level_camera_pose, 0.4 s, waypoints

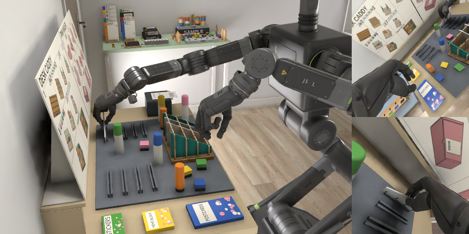R -293 609 1222, -19 97 17, -96 -15 -23, 0, tips 15 40 124, 24 54 125, 6 54 125, -10 40 60, -21 39 54. L 90 437 798, 0 100 0, 100 0 -6, 14, tips 15 -32 125, 24 -61 126, 7 -62 125, -10 -41 66, -21 -39 60. Base. Camera 676, -1 44 90, 100 2 0
R427652555481597517404485477000t500500500i500500500m500500500r500500500l500500500 L523609449500600500600500494014t500500500i500500500m500500500r500500500l500500500 B500500500

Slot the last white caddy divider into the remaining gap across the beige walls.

R427650556480597517404485477000t502516494i498492497m499492496r500501498l500501498 Li500499500
